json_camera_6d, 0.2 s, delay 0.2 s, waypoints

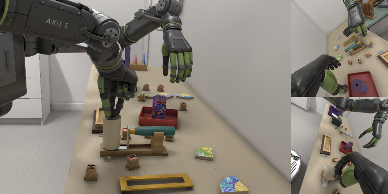R -83 32 683, -7 95 30, 32 -26 91, 18, tips 15 29 124, 24 61 125, 6 63 125, -10 41 57, -22 41 52. L 75 -67 866, -7 95 30, -26 -31 91, 64, tips 15 -7 124, 21 -86 126, 4 -86 125, -13 -87 121, -28 -89 109. Base. Camera 358, 6 -95 -30
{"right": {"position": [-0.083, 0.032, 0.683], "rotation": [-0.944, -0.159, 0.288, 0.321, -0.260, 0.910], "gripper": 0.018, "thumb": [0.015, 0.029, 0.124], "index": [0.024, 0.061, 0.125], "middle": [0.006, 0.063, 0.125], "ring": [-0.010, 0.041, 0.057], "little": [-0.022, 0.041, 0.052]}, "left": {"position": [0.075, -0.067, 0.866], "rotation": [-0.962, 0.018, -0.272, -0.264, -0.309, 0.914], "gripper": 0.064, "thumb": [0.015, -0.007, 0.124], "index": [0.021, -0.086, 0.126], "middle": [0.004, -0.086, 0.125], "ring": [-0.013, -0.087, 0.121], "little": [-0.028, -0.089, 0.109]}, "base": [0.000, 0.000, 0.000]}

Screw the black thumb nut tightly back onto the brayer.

{"right": {"position": [-0.084, 0.031, 0.685], "rotation": [-0.583, -0.286, 0.760, 0.810, -0.126, 0.573], "gripper": 0.003, "thumb": [0.017, 0.044, 0.120], "index": [0.023, 0.054, 0.123], "middle": [0.006, 0.056, 0.123], "ring": [-0.011, 0.043, 0.056], "little": [-0.022, 0.042, 0.051]}, "left": {"position": [0.076, -0.067, 0.866], "rotation": [-0.962, 0.018, -0.272, -0.264, -0.309, 0.914], "gripper": 0.064, "thumb": [0.015, -0.007, 0.124], "index": [0.021, -0.086, 0.126], "middle": [0.004, -0.087, 0.126], "ring": [-0.012, -0.086, 0.121], "little": [-0.028, -0.088, 0.109]}, "base": [0.000, 0.000, 0.000]}
